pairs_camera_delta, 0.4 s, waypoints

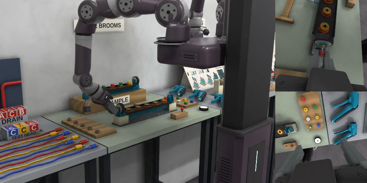R 307 -196 1816, 0 97 23, 73 -15 66, 94. L -109 86 1494, 52 61 59, 68 12 -72, 14. Base. Camera 1298, 0 -97 -23

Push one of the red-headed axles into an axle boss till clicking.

R: position x=+0 y=+0 z=+0 rotation rx=-0.1 ry=+0.0 rz=+0.1 | L: position x=+9 y=-1 z=+7 rotation rx=+0.1 ry=+0.2 rz=-0.2 grip=-14 | base forward=+0 left=+0 turn_left=+0.0
